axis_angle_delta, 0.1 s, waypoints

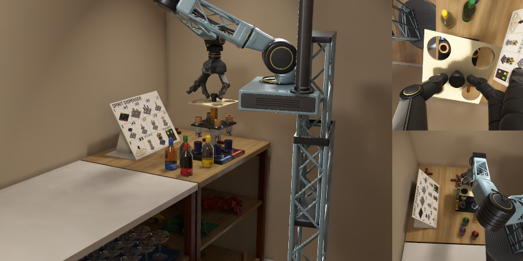R 423 -334 309, 0 0 -100, 99 -17 0, 43, tips 0 -34 176, 30 120 161, 0 32 179, -30 122 160. Base. Camera -310 2367 827, 28 -93 -24, -96 -29 1

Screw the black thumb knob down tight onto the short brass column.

position: 0.1 0.0 0.1; rotation: 0.00 0.01 1.00 7.4; gripper: 4.3; thumb: 0.0 0.0 0.0; index: 0.0 0.3 -0.3; middle: 0.0 0.0 0.0; ring: 0.0 0.2 -0.2
